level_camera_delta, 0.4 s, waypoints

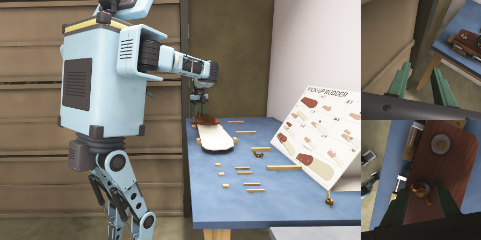R 114 280 1380, -1 100 1, 84 0 54, 45. L -189 180 1507, 75 57 34, 41 0 -91, 35. Base. Camera 348, 0 23 97, 100 2 0

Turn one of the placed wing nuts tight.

R500500500500558500455 L500500500 B500500500
